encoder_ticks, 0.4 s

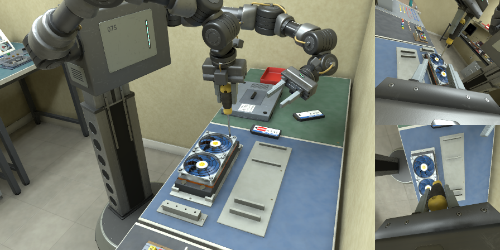R joints 125 -3 -124 87 -44 39 -105, 527 26 287, -4 16 -99, 92 39 3, 33. L joints 83 36 -91 58 -60 70 -139, 595 191 237, -24 -93 -27, -95 16 28, 46. Torso joints 756. Base. Camera 1023 -608 717, -61 58 -54, 72 69 -7
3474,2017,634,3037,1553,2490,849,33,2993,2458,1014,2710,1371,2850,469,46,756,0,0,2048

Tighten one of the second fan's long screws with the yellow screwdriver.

3525,1938,553,3057,1598,2510,419,0,2993,2458,1016,2712,1370,2847,470,46,757,0,0,2048
